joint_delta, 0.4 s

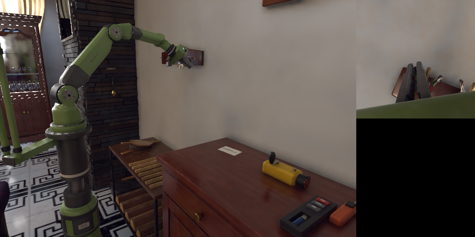R joints -59 38 60 -50 45 -2, 424 516 1170, 70 39 -60, -71 47 -53, 8. Camera 605 -741 1216, -20 94 -26, 98 20 1

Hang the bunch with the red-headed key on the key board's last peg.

R506545427519521461493
